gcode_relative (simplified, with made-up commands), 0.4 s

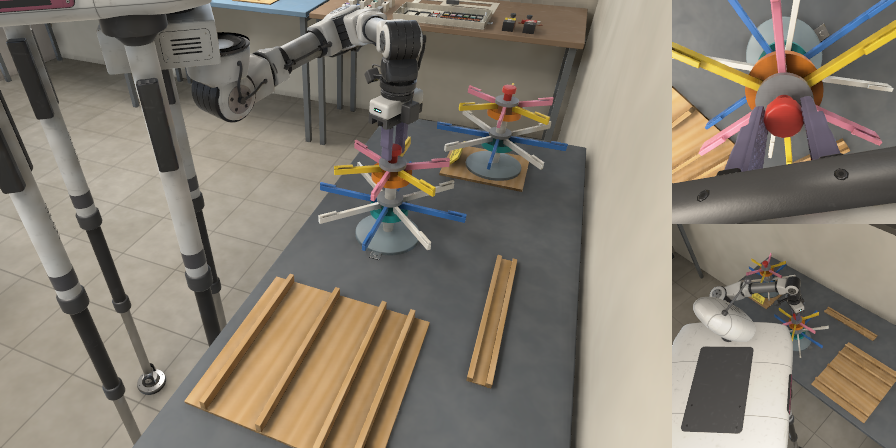R 557 -193 1023, 0 0 -100, 86 50 0, 32. Base. Camera 206 -1047 1538, 20 77 -61, 96 -26 -1

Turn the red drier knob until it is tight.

G91 G1 X0.0 Y0.0 Z0.0 A0.0 B0.0 C0.0 S55.9
